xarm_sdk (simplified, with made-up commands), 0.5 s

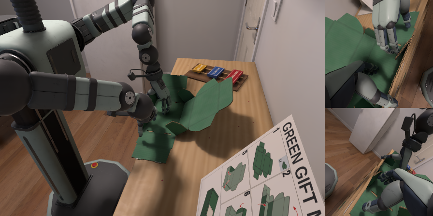R 416 -69 916, -15 6 -99, 4 100 6, 71, tips 13 -1 104, 17 82 106, 4 83 105, -10 83 103. L 422 58 913, -36 10 -93, -87 32 37, 81, tips 14 8 103, 18 -89 104, 3 -86 106, -11 -90 103. Base. Camera 611 -584 1399, -19 78 -60, 98 22 -4
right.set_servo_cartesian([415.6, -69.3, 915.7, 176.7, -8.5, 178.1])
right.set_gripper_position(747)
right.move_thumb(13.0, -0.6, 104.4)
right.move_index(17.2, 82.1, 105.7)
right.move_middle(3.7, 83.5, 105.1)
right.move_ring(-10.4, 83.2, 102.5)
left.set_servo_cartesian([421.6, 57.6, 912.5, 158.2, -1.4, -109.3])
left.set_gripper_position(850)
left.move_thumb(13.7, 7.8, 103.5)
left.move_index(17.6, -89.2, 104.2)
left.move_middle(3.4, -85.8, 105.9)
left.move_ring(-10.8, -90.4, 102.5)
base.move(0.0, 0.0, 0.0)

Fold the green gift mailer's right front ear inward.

right.set_servo_cartesian([435.5, -74.7, 959.4, 176.6, -0.3, 178.0])
right.set_gripper_position(382)
right.move_thumb(13.0, 15.7, 104.5)
right.move_index(17.2, 62.5, 105.6)
right.move_middle(3.7, 62.3, 105.1)
right.move_ring(-10.4, 63.1, 102.2)
left.set_servo_cartesian([419.8, 57.0, 903.4, 156.2, -2.0, -109.7])
left.move_thumb(12.5, 6.0, 102.6)
left.move_index(17.5, -89.2, 104.2)
left.move_middle(7.3, -109.2, 100.0)
left.move_ring(-10.9, -90.4, 102.6)
base.move(0.1, 0.0, 0.0)
